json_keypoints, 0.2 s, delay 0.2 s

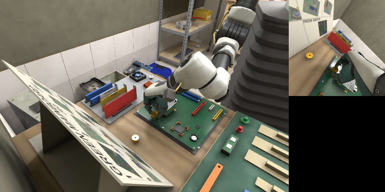R 442 -424 29, 0 1 -100, -22 -98 -1, 8, tips 15 31 124, 16 62 125, 6 45 63, -10 42 56, -22 42 51. Base. Camera 848 -298 441, -72 -29 -62, -38 92 1
{"arm": {"points": [441.6, -425.4, 149.4, 445.2, -410.6, 29.6, 439.1, -437.5, 29.2], "thumb": [15.3, 31.1, 124.0], "index": [15.6, 62.4, 125.2], "middle": [6.3, 44.8, 62.5], "ring": [-9.8, 42.0, 56.0], "little": [-21.9, 41.9, 50.9]}, "base": [0.0, 0.0, 0.000]}

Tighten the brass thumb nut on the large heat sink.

{"arm": {"points": [441.8, -424.8, 150.1, 451.0, -419.5, 30.2, 433.7, -429.5, 30.1], "thumb": [16.7, 43.8, 120.2], "index": [17.3, 48.8, 120.9], "middle": [6.3, 44.8, 62.3], "ring": [-10.2, 41.4, 56.5], "little": [-21.4, 41.6, 51.1]}, "base": [0.1, 0.0, 0.000]}
